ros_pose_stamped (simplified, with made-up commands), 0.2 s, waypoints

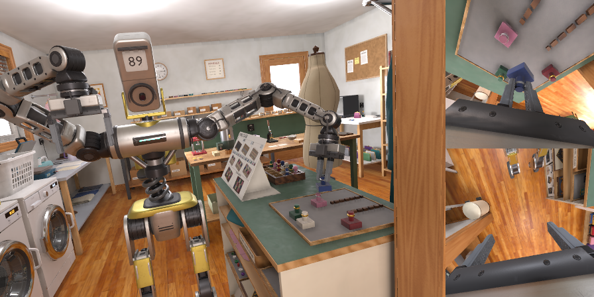R 378 -142 385, 0 0 -100, 0 100 0, 110. L 302 577 142, 15 -31 -94, 91 42 1, 21. Base. Camera 1098 59 447, -96 20 -17, 23 97 -12
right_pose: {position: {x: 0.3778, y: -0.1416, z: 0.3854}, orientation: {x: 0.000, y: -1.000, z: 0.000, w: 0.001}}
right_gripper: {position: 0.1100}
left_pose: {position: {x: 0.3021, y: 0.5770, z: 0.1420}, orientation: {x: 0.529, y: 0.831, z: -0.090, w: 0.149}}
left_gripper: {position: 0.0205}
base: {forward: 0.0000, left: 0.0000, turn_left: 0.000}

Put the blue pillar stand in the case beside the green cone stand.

right_pose: {position: {x: 0.3771, y: -0.1419, z: 0.3856}, orientation: {x: 0.000, y: -1.000, z: 0.000, w: 0.000}}
left_pose: {position: {x: 0.2483, y: 0.5766, z: 0.1420}, orientation: {x: 0.577, y: 0.798, z: -0.101, w: 0.140}}
left_gripper: {position: 0.0001}
base: {forward: -0.0001, left: 0.0000, turn_left: 0.000}
